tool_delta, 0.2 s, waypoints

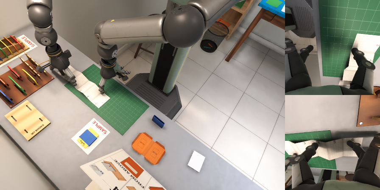R -286 727 524, 12 99 -9, -73 15 67, 79, tips 0 -49 145, 23 103 129, 0 48 147, -23 102 129. L -78 731 509, 2 100 3, -63 4 -78, 106, tips 0 63 145, 23 -101 130, 0 -61 147, -23 -101 130. Base. Camera 750, 9 85 52, 99 -10 0

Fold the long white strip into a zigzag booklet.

R500501502501498500499t500501500i500500500m500500500r500500500 L490499502502500500498t500497501i500498499m500499500r500498499 B500500500
